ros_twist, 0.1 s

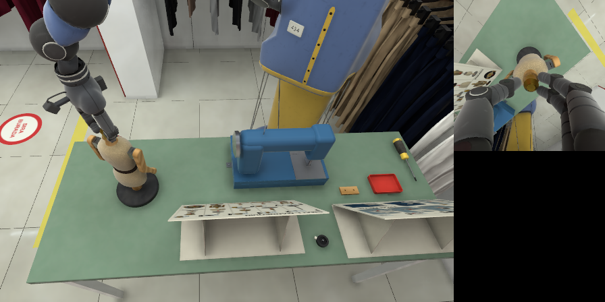R 900 -267 358, 0 -1 -100, -21 -98 1, 30, tips 0 -27 177, 15 26 178, -15 26 178. Base. Camera 1094 238 904, -49 -30 -82, -55 83 3

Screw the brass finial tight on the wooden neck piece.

twist: {linear: {x: -0.008, y: -0.002, z: 0.002}, angular: {x: -0.03, y: 0.04, z: 1.83}}
gripper: {position: 0.031}
thumb: {thumb_x: 0.000, thumb_y: 0.000, thumb_z: 0.000}
index: {index_x: 0.000, index_y: 0.000, index_z: 0.000}
middle: {middle_x: 0.000, middle_y: 0.000, middle_z: 0.000}
cmd_vel: {linear: {x: 0.000, y: 0.000}, angular: {z: 0.00}}
